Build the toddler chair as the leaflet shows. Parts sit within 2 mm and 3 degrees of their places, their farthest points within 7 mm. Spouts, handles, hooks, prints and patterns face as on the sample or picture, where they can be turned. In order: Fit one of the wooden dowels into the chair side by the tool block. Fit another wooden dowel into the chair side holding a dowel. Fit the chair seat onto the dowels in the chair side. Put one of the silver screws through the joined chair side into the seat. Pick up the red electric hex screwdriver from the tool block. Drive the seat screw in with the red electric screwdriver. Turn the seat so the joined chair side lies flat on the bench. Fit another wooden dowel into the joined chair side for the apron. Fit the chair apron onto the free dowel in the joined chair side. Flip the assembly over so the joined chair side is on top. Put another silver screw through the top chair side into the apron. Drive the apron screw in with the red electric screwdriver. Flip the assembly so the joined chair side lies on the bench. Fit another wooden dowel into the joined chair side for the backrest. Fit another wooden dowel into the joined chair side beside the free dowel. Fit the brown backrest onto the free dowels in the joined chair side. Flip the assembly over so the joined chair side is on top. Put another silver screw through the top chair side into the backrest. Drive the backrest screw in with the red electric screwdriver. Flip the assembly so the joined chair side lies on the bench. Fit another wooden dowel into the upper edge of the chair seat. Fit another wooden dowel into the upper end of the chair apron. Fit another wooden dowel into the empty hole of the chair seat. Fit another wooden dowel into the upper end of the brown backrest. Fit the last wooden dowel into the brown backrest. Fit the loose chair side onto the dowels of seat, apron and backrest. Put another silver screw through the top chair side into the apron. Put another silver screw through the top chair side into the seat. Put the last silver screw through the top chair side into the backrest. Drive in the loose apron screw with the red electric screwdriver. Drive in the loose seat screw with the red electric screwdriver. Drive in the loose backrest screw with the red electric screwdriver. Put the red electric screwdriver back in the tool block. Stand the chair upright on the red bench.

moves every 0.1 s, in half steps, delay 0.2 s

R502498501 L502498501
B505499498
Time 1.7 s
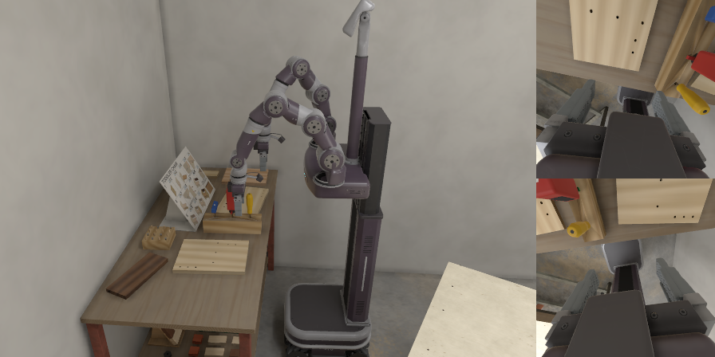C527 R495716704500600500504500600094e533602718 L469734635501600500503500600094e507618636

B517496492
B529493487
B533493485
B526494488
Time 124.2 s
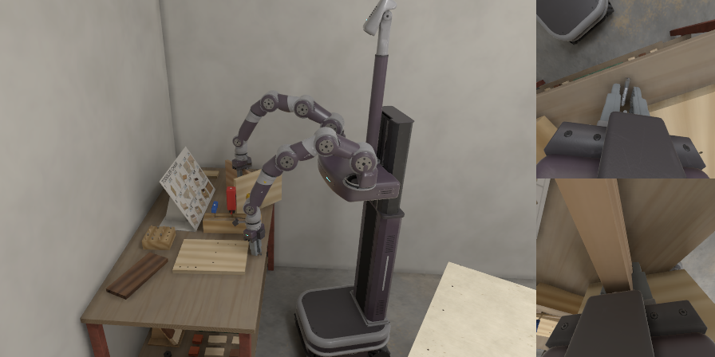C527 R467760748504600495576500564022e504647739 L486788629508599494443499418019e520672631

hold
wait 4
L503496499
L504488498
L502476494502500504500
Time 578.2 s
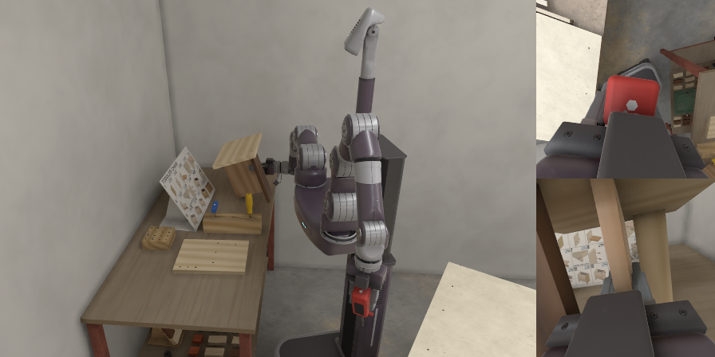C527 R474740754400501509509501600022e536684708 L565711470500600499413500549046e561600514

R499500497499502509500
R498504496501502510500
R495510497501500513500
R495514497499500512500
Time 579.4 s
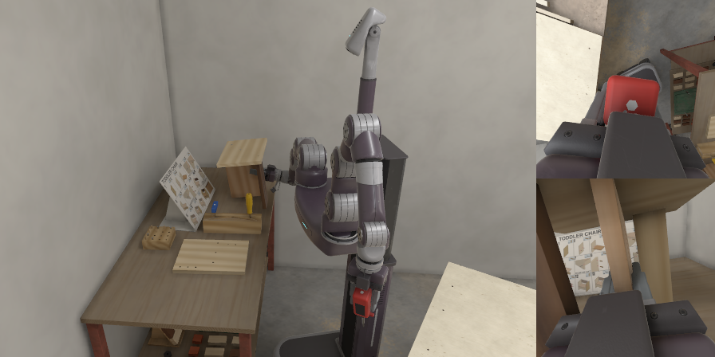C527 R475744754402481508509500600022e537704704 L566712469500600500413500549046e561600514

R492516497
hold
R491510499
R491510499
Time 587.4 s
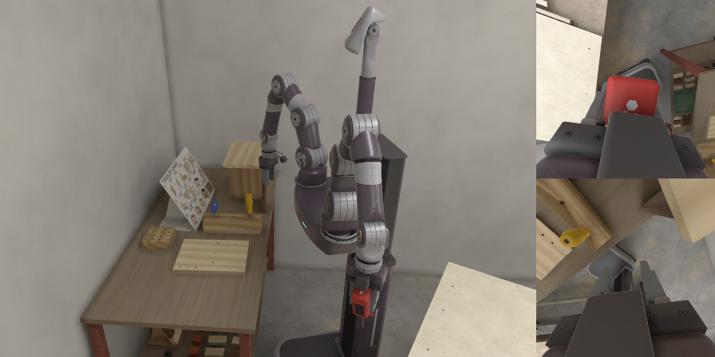C527 R499730689501600501548499588046e516609668 L565712469500600500413500549046e561600514

hold
hold
hold
hold
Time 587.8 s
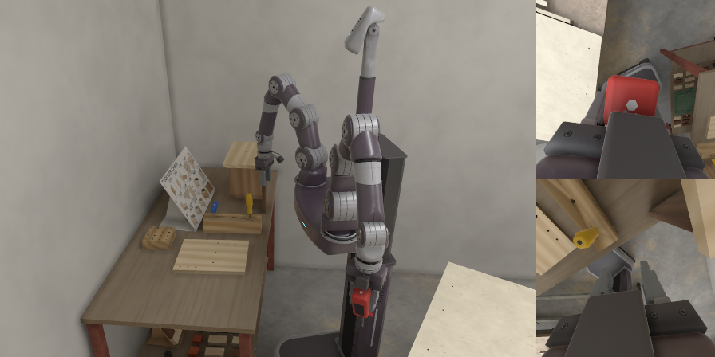C527 R496730688501600500543500590046e514609667 L565711469500600500413500549046e561600514

hold
R501500503
hold
hold
hold
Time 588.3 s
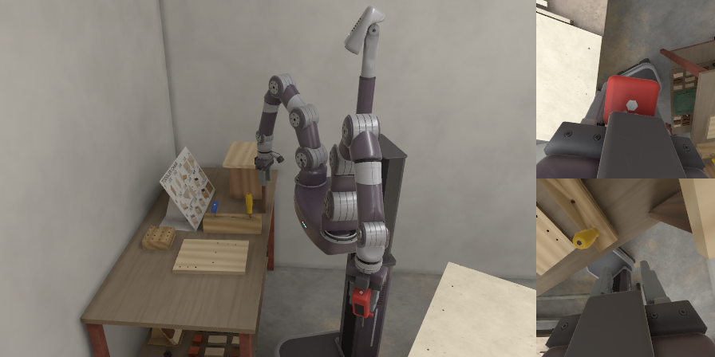C527 R496730688500600500543500590046e514609668 L565711469500600500413500549046e561600514

B499500505
B496500518
B492500536
R502498501 B489500550
B488500558
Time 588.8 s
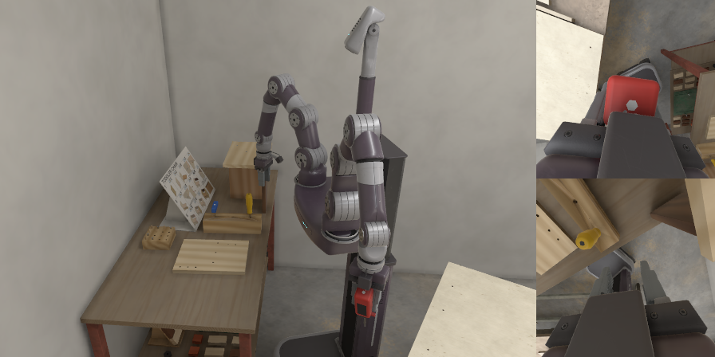C527 R494731687500600500541500591046e513609667 L568711470500600500411500546046e564600514

B488499558
B489499551
B492500537
B496500519
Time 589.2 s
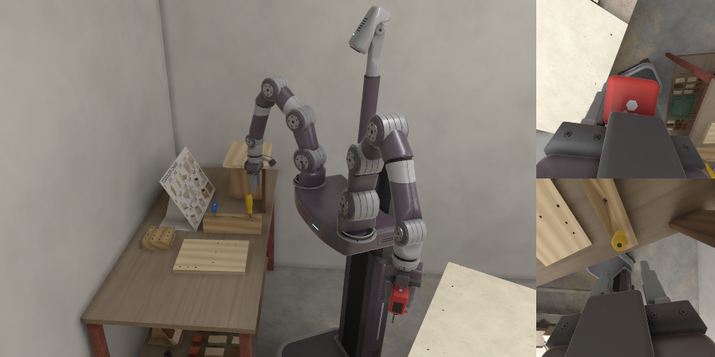C527 R484730675500600500526500597046e505610658 L594712473500600500405500531046e581600516

B499499512
B500498521
B500497538
B500496552
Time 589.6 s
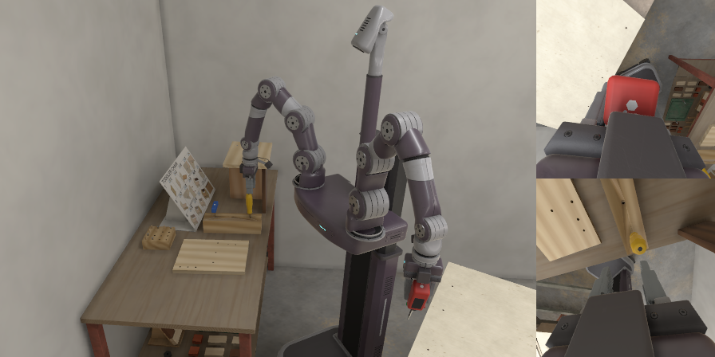C527 R481730670500600500518500598046e502610653 L605711476500600499403500524046e589600518

B499495559
B499495558
B499496549
B499497534
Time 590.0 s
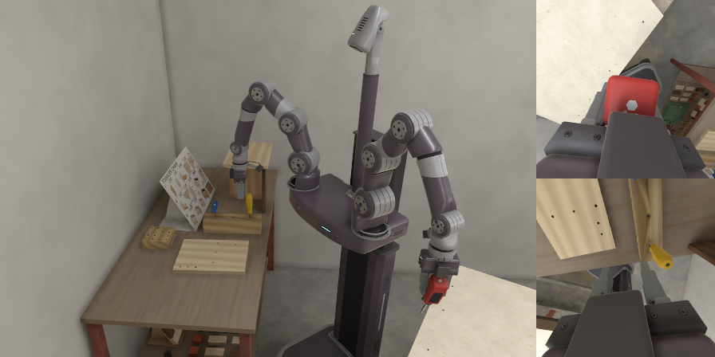C527 R469730656500600500503500600046e494610644 L620712483500600500400500509046e599600523

B500499515
hold
hold
hold
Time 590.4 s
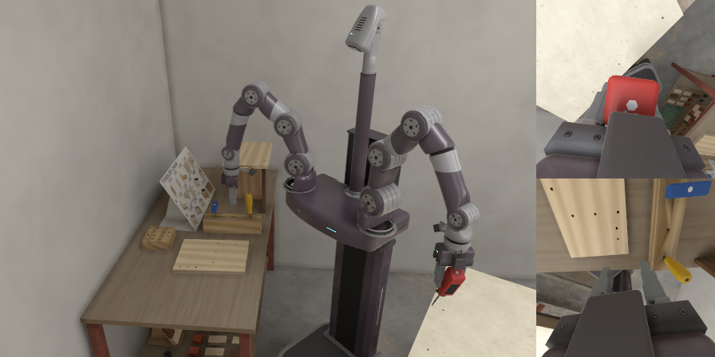C527 R462730646500600500493500600046e488610637 L631711491500600499400500498046e606600527

hold
hold
R488504499499500502500
R472508498499500504500
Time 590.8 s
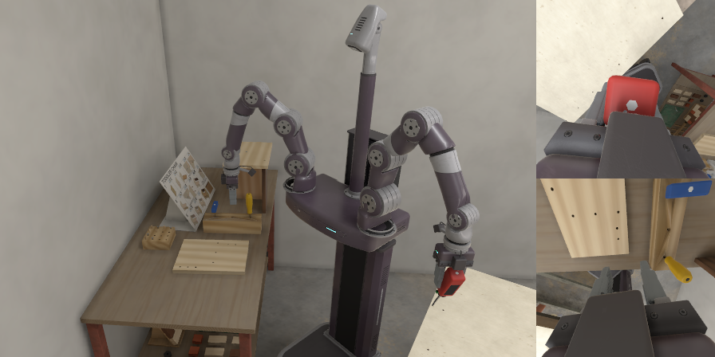C527 R462730646500600500493500600046e488610637 L631712490500600500400500499046e606600527

R452516497500502507500
R431524495499502512500
R411530496500502514500
R398534495501504517500
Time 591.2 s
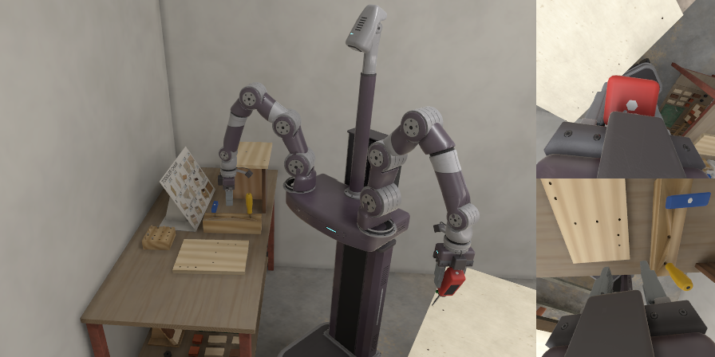C527 R456732646497600500494500600046e485612637 L631712490500600500400500499046e606600527

R392536493499504519500
R392534493498504521475
R392534493498504521500
R392534493501504520500
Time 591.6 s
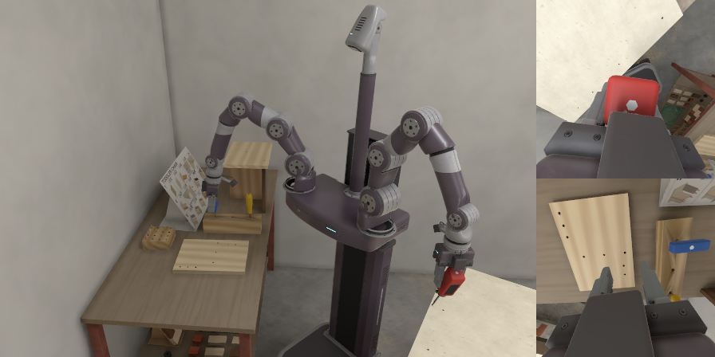C527 R435740645486599500496499600046e474622636 L631711490500600500400500499046e606600527

R392534493501504520500
R392532493498504521500
R391532495498504521500
R391532495501504520500
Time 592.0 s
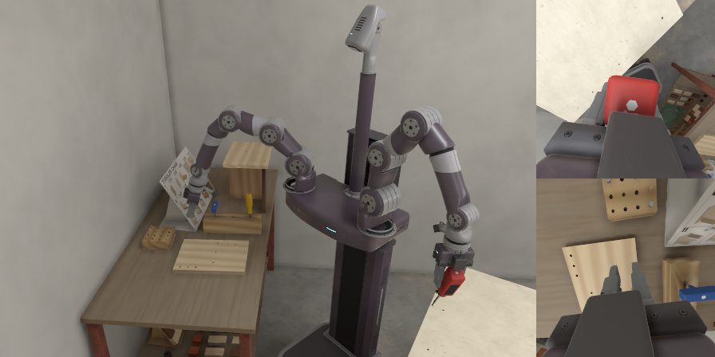C527 R412748643473596501499499600021e464635635 L631711490500600500400500499046e606600527

R392532493501502520500
R395532492499502519500
R408528494499504519500
R421522496501504517500
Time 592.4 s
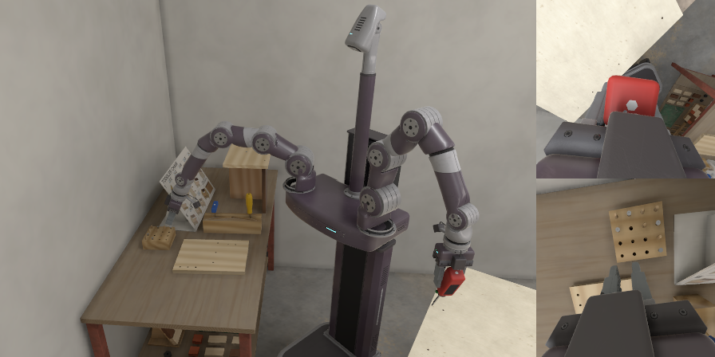C527 R388756642461592501502499600021e456651634 L631711490500600500400500499046e606600527

R445514497499502512500
R465508498499500509500
R484500499
R497498501
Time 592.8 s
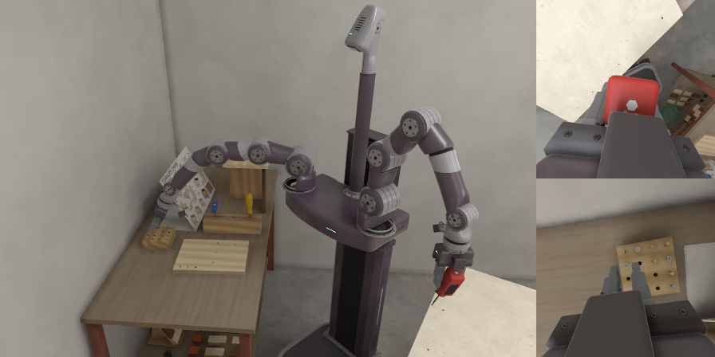C527 R372762641453588502504500600021e452667633 L631711490500600500400500499046e606600527

hold
hold
hold
hold
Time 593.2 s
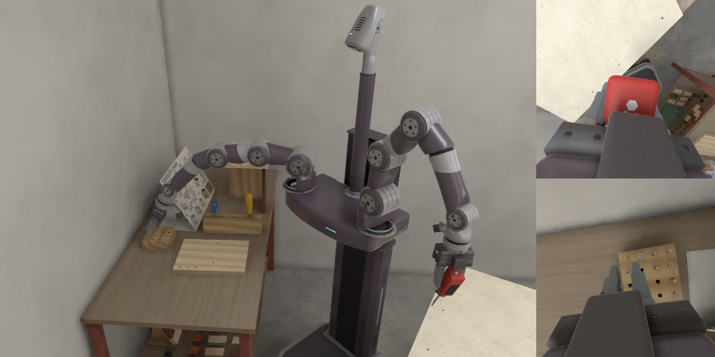C527 R369762641450587502504500600021e452670633 L631711490500600500400500499046e606600527

hold
R503496499
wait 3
R502504501
R500512500
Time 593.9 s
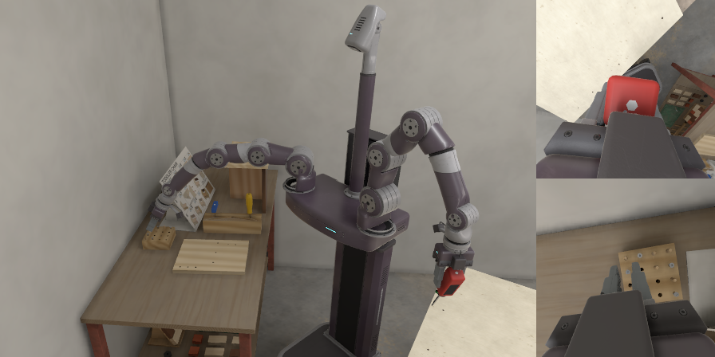C527 R369762641450587502504500600021e452669632 L631711490500600500400500499046e606600527

R500522500
R501530498
R498534499502502501500
R500534500
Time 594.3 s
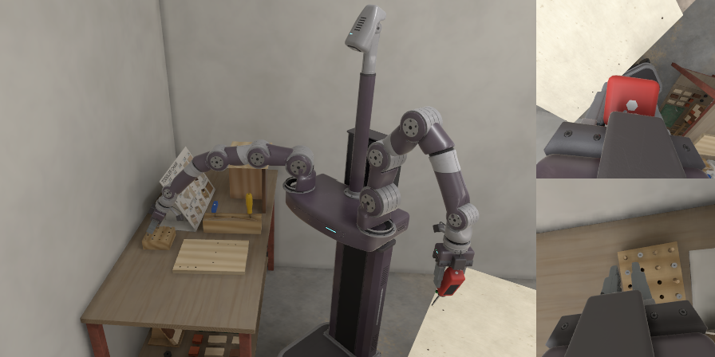C527 R369766641450587502504500600021e452672632 L631711490500600500400500499046e606600527

R503530499500500500500
R500520500
R500512500
R502506501
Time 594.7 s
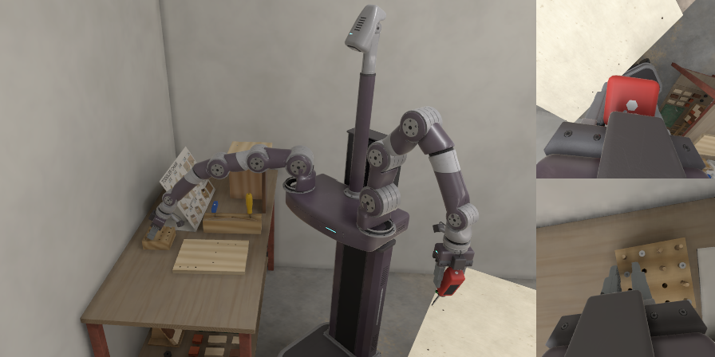C527 R369773640450587502505500600021e452681632 L631711490500600500400500499046e606600527

R502502501
hold
hold
hold
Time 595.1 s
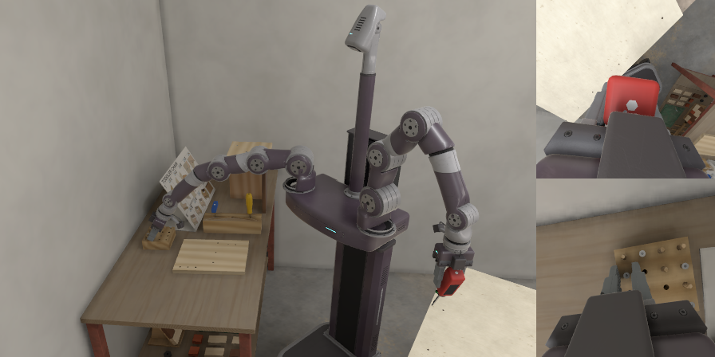C527 R368775641450587502505500600021e452683632 L631711490500600500400500499046e606600527

R503498499500500500479
hold
R500498500
hold
hold
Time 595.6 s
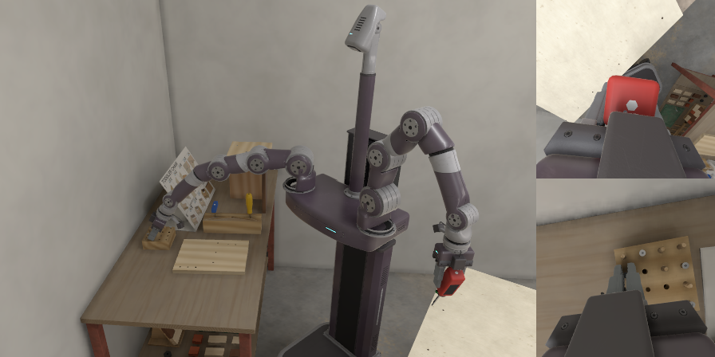C527 R369775640450587502505500600008e452683632 L631711490500600500400500499046e606600527

hold
R502492501
R502484501
R502472501
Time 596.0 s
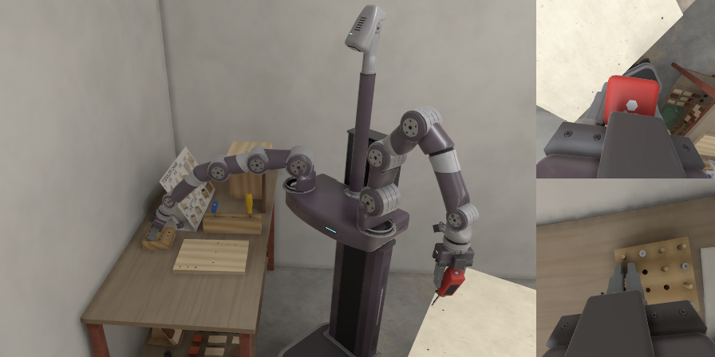C527 R368775640450587502504500600008e452684632 L631711490500600500400500499046e606600527

R500460500
R503446499
R503432499
R502418501
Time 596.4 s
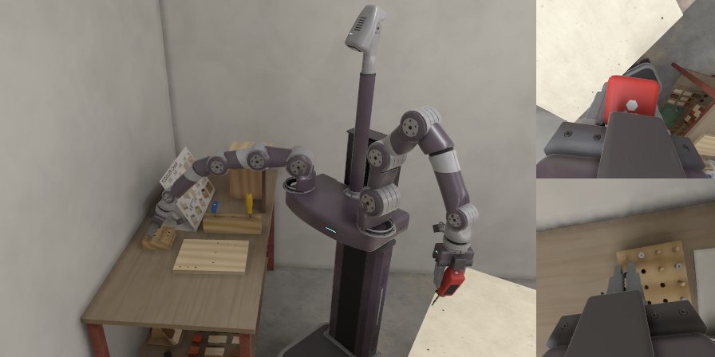C527 R368768640450587502505500600008e452677632 L631711490500600500400500499046e606600527

R502406501
R503394502
R503388502
R508388506500504500500
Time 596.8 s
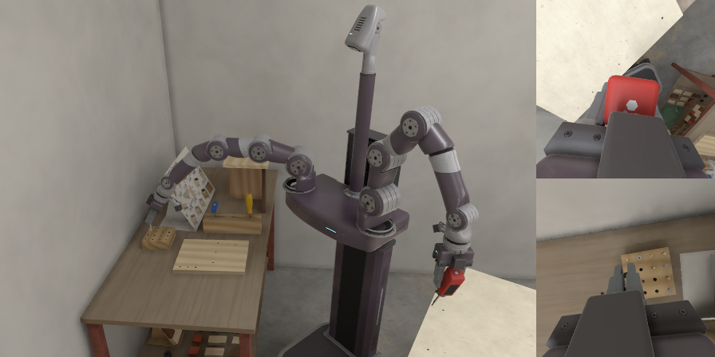C527 R369750640450586502504500600008e452661632 L631711490500600500400500499046e606600527

R514390512500506500500
R526394519499510497500
R536396526499514497500
R543400533500518500500
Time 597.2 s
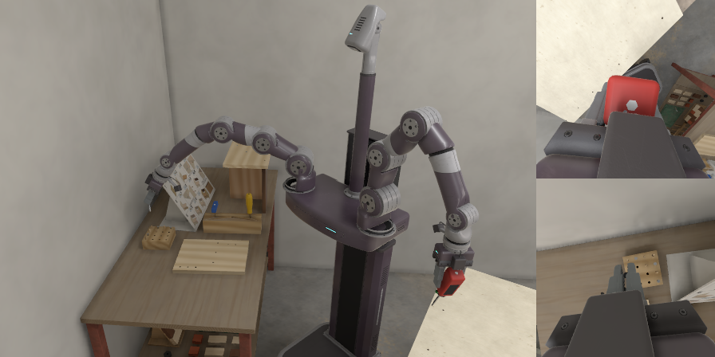C527 R371726642450586504508500600008e457642632 L631711490500600500400500499046e606600527

R551406539500520500500
R556410542501522498500
R559414544501524498500
R566430549501528498500
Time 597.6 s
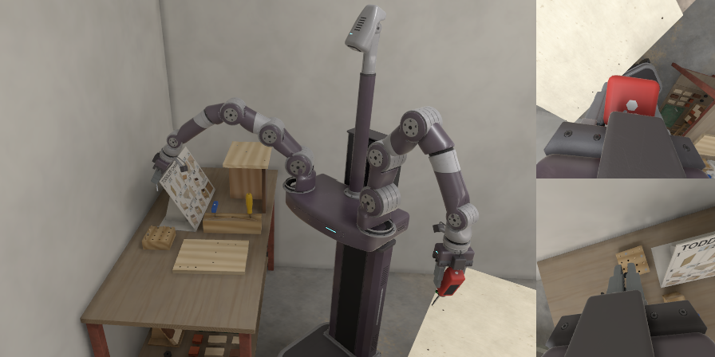C527 R381705649450586510521500598008e468625632 L631711490500600500400500499046e606600527

R574448554501530498500
R583468560499534497500
R590484567499538497500
R593494569501538498500
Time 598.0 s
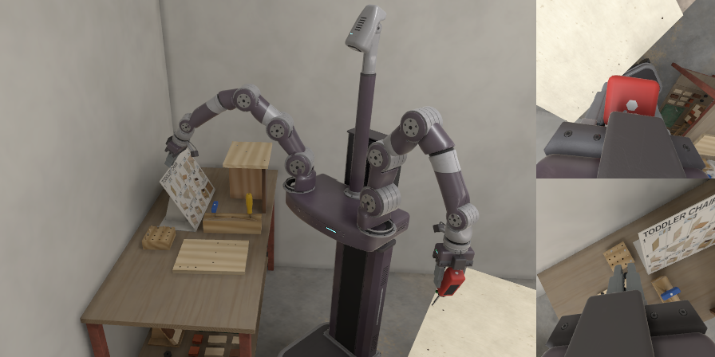C527 R396692660454586521541500591008e480612633 L631711490500600500400500499046e606600527

R596498569501538498500
R596500569501538498500
R596500569501540498500
R598498570501540498500
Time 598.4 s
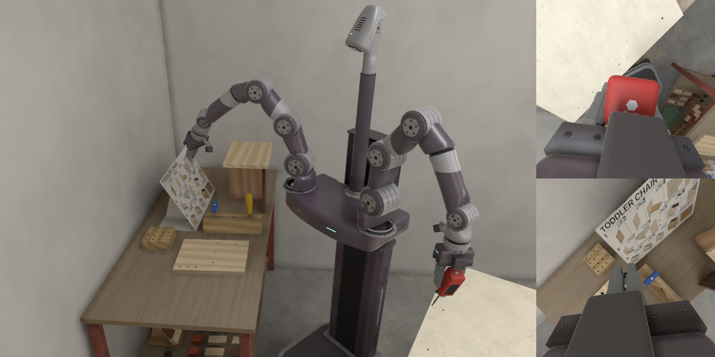C527 R413691673460586531562500579008e492605635 L631711490500600500400500499046e606600527

R598498570501540498500
R596500569501538498500
R597500567501538498500e530486513
R597498567501540498500
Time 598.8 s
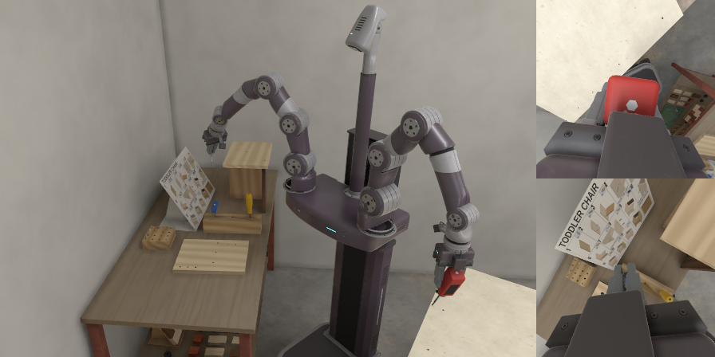C527 R437691689472586542584500555008e501601637 L631711490500600500400500499046e606600527

R597498567501540498500
R598500565501540498500
R598502565501540498500
R598506565501538498500
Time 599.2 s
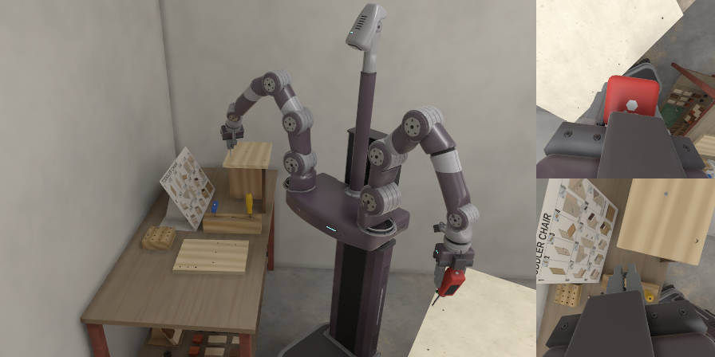C527 R458691703485587548596500529008e508599639 L631712490500600500400500499046e606600526

R597512564501538498500
R595518563501538498500
R590524560501536498500
R575526550501530498500
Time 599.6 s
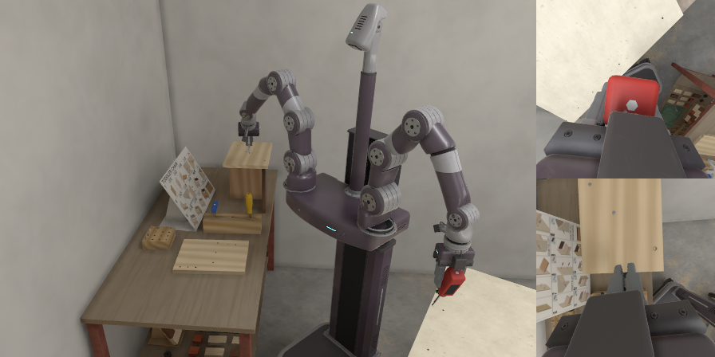C527 R479693717499587550600500501008e512600644 L631712490500600500400500499046e606600526

R558526539501524498500
R538522525503516499500
R520518513501508498500
R507508504
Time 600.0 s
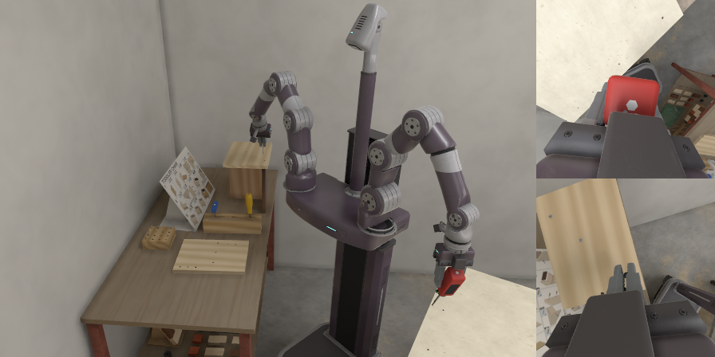C527 R494699727509587549598500481008e513603652 L631711490500600500400500499046e606600526

R500502500500502500500
hold
hold
R500500500
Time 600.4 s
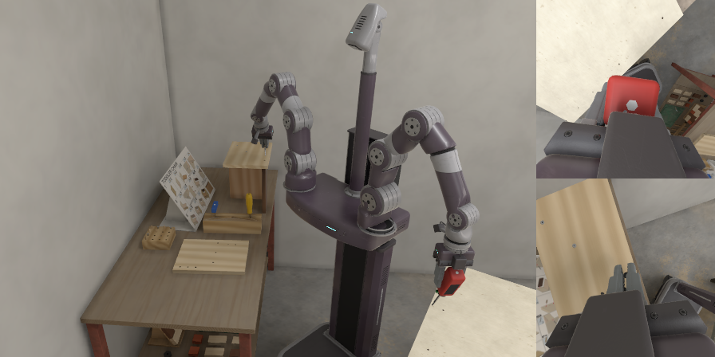C527 R496701728511587549598500478008e513605654 L631711490500600500400500499046e606600526

hold
R498500499
hold
R498500499
hold
R498500499
hold
R498502499
R498506499
R496514499
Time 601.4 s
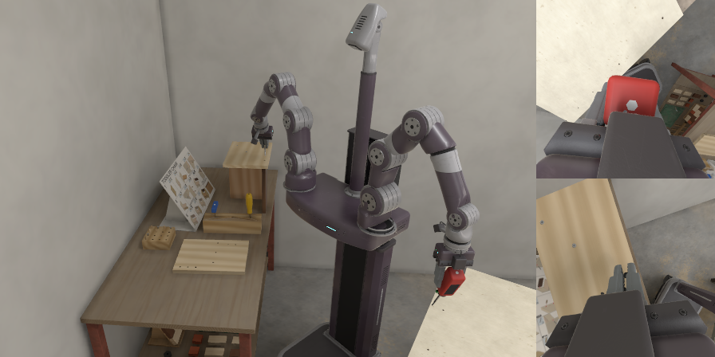C527 R496701728511587549598500478008e513605654 L631711490500600500400500499046e606600526

R494520498499500502500
R496522499
R497520501
R498516499
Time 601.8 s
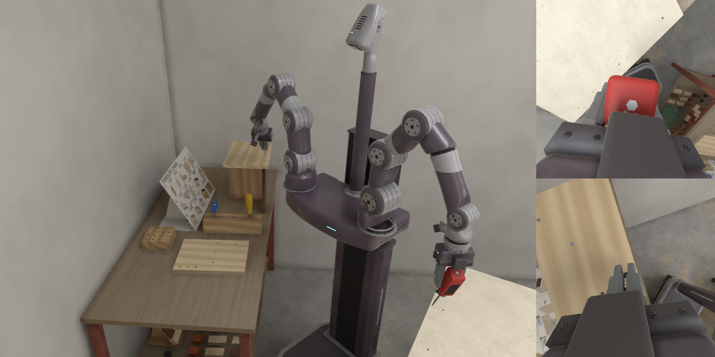C527 R495704728511587548598500478008e512606656 L631711490500600500400500499046e606600526

R498512499
R498510499
R498506499
hold
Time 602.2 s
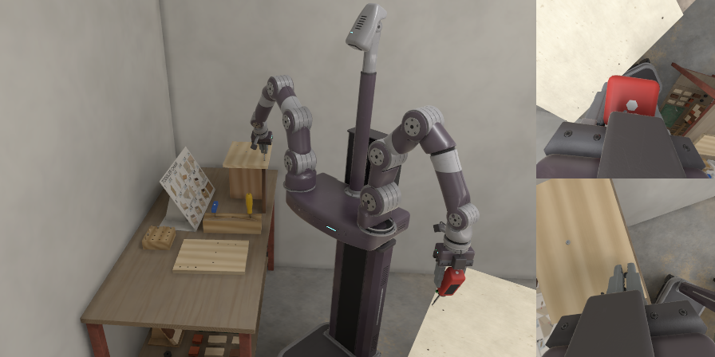C527 R495708728510587548598500478008e511609657 L631711490500600499400500499046e606600526

hold
R498504499
R498506499
R498508499
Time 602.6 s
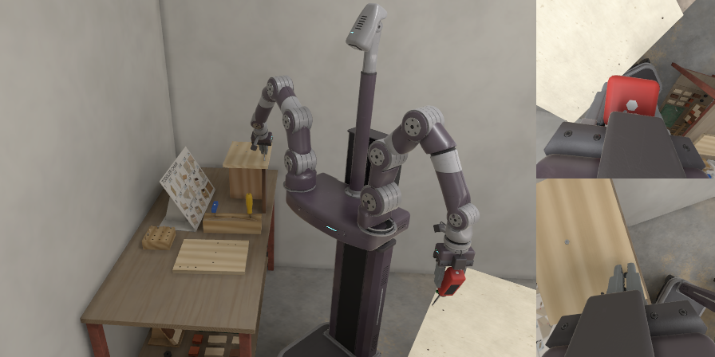C527 R495709728510587548598500478008e511609658 L631712490500600500400500499046e606600526

R500510500
R499510502
R500510500
R498510499
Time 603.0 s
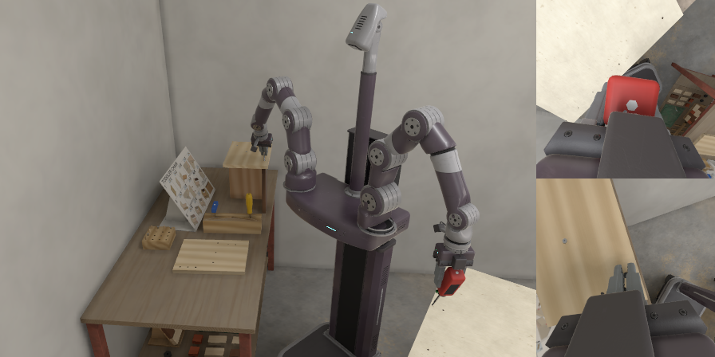C527 R495711728510587548598500478008e511610658 L631711490500600500400500499046e606600526

R498506499
hold
hold
R498504499499500502514
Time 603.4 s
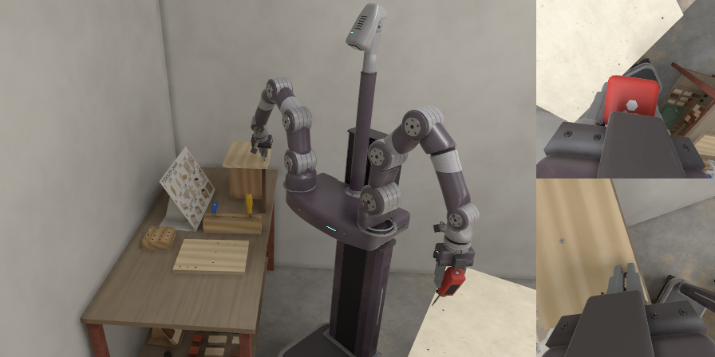C527 R495712728510587548598500478008e510611659 L631712490500600500400500499046e606600526

hold
hold
hold
hold
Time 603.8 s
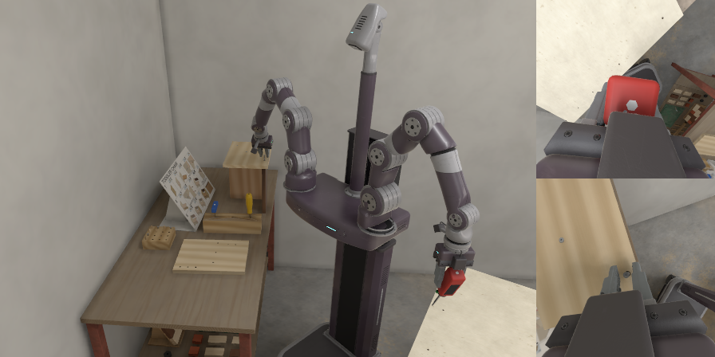C527 R495713728510587548598501478022e510611659 L631712490500600500400500499046e606600526

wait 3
R498498499
hold
R498498499
hold
hold
R498496499
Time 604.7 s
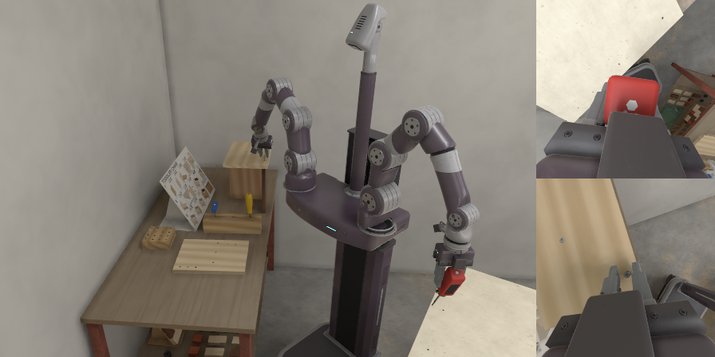C527 R495713728510587548598501478022e510611659 L631711490500600500400500499046e606600526

R498490499
R498480499
R498472499
R499468497
R500466500
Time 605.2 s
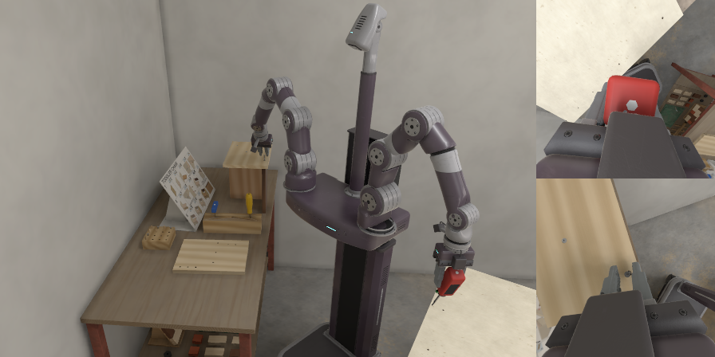C527 R495711728510587548598501478022e511610658 L631711490500600499400500499046e606600526

R500472500
R498482499498500499500
R498490499
hold
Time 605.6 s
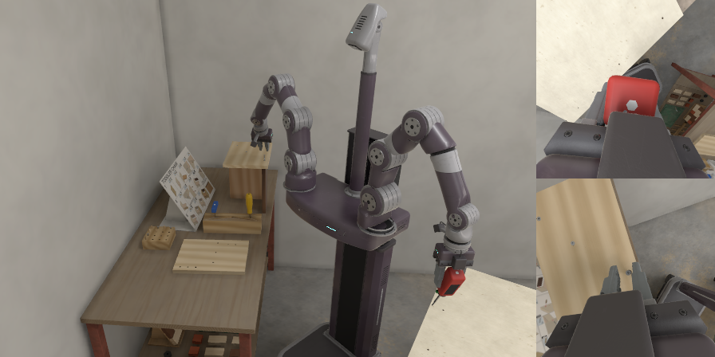C527 R495705728510587548598501478022e512606656 L631711490500600499400500499046e606600526

hold
hold
R500496500 L498494499
R500484500e500486500 L498484499e499484502
R498470499e499468502 L498468499e500468500
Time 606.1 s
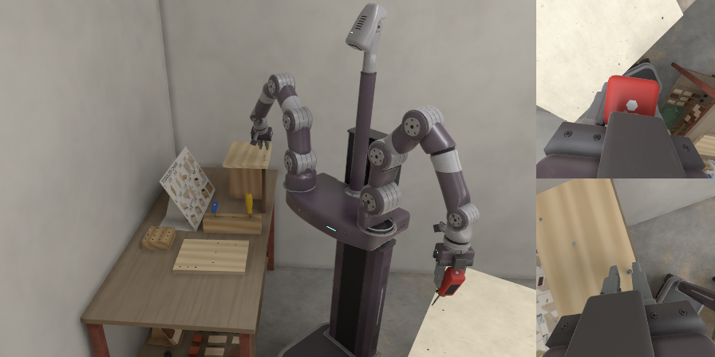C527 R495703728510587548598501478022e512606655 L631711490500600500400500499046e606600526

R498458499e500458500 L501456498e500458500
R498450499e502454497 L500446500e496454507
R498446499e503452495 L498446499e494454508
R498454499e501456498 L498452499e499456502
